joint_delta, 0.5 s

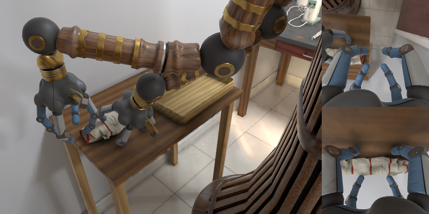R joints -79 13 32 70 -44 -73 36, 547 126 46, 55 -24 -80, 80 42 42, 118, tips 0 -69 178, 70 1 179, 0 69 179, -69 0 179. L joints -45 17 66 98 -16 -105 -89, 592 319 165, 0 0 -100, -42 91 0, 60, tips 0 40 179, 39 0 179, 0 -40 179, -40 0 179. Torso joints 627. Base. Camera 124 756 679, 31 -73 -61, -93 -37 -4

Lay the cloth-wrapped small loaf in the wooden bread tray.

R567535548513683456328492t500503500i492498499m500492499r509500499 L503502499498498500499501t500500500i500500500m500500500r500500500 B500500500
